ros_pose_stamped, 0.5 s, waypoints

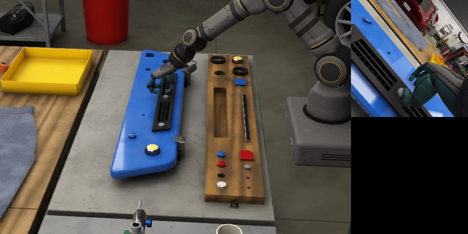R 583 -130 55, 0 0 -100, 100 8 0, 13, tips 14 21 91, 14 57 92, 5 37 62. Base. Camera 453 1587 969, 4 -86 -50, -100 -6 2
pose: {position: {x: 0.5828, y: -0.1297, z: 0.0547}, orientation: {x: 0.678, y: 0.735, z: 0.001, w: 0.001}}
gripper: {position: 0.0130}
thumb: {thumb_x: 0.0140, thumb_y: 0.0215, thumb_z: 0.0909}
index: {index_x: 0.0142, index_y: 0.0573, index_z: 0.0919}
middle: {middle_x: 0.0054, middle_y: 0.0368, middle_z: 0.0619}
base: {forward: 0.0000, left: 0.0000, turn_left: 0.000}

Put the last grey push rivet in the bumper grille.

pose: {position: {x: 0.4787, y: 0.0265, z: 0.0576}, orientation: {x: 0.714, y: 0.700, z: 0.002, w: 0.000}}
gripper: {position: 0.0160}
thumb: {thumb_x: 0.0140, thumb_y: 0.0196, thumb_z: 0.0910}
index: {index_x: 0.0142, index_y: 0.0596, index_z: 0.0919}
middle: {middle_x: 0.0054, middle_y: 0.0371, middle_z: 0.0613}
base: {forward: 0.0000, left: 0.0001, turn_left: 0.000}
